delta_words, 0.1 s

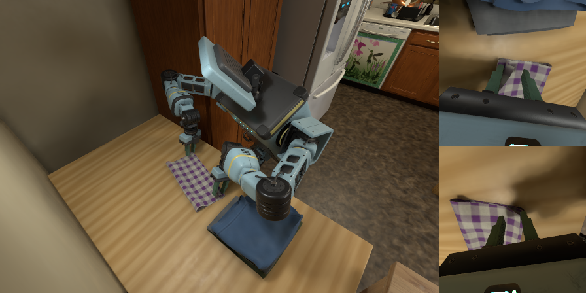R -171 809 811, -11 98 -15, 61 18 77, 31. L -20 807 559, -28 91 -32, -78 -40 -47, 36. Base. Camera 1644, -1 69 72, 100 2 0

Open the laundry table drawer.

R right 3 up 19 away 1 tipaway 0 open 17 L right 6 up 18 away 4 tipaway 1 tipright 1 open 10 B500500500
